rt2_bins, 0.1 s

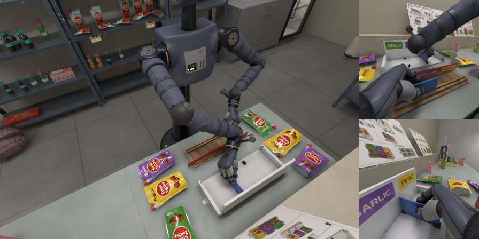R 639 -99 883, 71 -9 -70, 12 -96 25, 0, tips 16 40 124, 21 55 126, 5 51 125, -13 48 122, -27 49 110. L 374 42 882, 12 -68 -72, -97 7 -23, 0, tips 15 -41 124, 22 -55 125, 4 -52 125, -12 -49 121, -27 -51 110. Base. Camera 817 -421 1658, -61 27 -75, 45 89 -5

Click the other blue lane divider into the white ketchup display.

0 128 128 128 128 128 128 255 127 120 131 128 133 130 128 130 129 128 130 128 128 129 128 128 128 128 128 128 128 255 128 128 128 128 128 128 128 128 128 128 128 128 128 128 128 128 128 128
